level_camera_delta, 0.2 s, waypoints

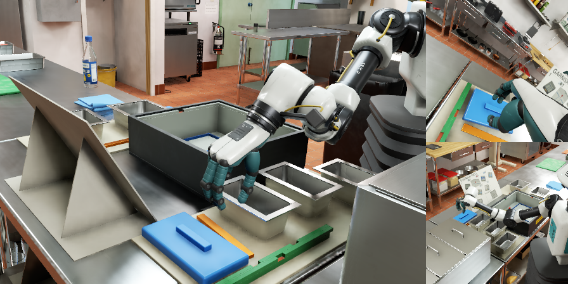R 48 361 677, -5 100 -3, -86 -6 -50, 33, tips 15 22 125, 24 70 125, 6 71 125, -10 40 66, -21 39 59. Base. Camera 1395, 2 35 94, 100 -4 0

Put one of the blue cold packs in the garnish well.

R495505501501498500500t500500500i500500500m500499500r500500500l500500500 B500500500
